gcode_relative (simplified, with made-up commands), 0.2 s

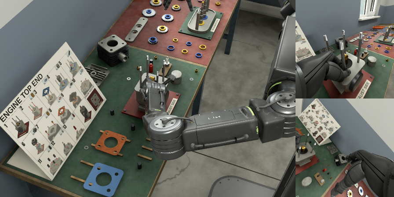R 515 -270 1142, 0 0 -100, 97 24 0, 81, tips 13 -10 103, 18 89 104, 3 90 105, -11 90 102, -24 88 86. L 503 -27 927, -25 -53 -81, -90 44 -1, 0, tips 19 -37 102, 15 -40 103, 6 -38 54, -8 -35 48, -18 -35 43. Base. Camera 169 928 1954, 25 -64 -73, -93 -37 1

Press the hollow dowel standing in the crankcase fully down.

T1 G91 G1 X-0.1 Y0.6 Z0.2
T2 G91 G1 X-0.8 Y0.9 Z-3.5
T2 M100 (thumb) -1.5 -1.6 -0.9
T2 M100 (index) 0.7 2.2 -1.6
T2 M100 (ring) -1.0 -0.8 -1.3
